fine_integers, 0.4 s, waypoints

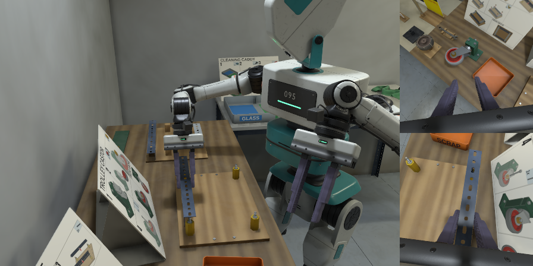R 499 -110 97, 19 34 -92, 87 -49 0, 35. L 504 364 270, 48 13 -87, 26 -97 0, 43. Base. Camera 1032 738 728, -52 -75 -41, -82 58 -2
49935,-10986,9698,-25013,-14691,-5036,3469,50421,36414,27018,-29463,-3853,-7918,4257,0,0,0

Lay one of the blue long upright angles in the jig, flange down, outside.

49820,-11035,7315,-25006,-14690,-4993,31,50426,36405,27016,-29456,-3853,-7922,4257,-8,0,4
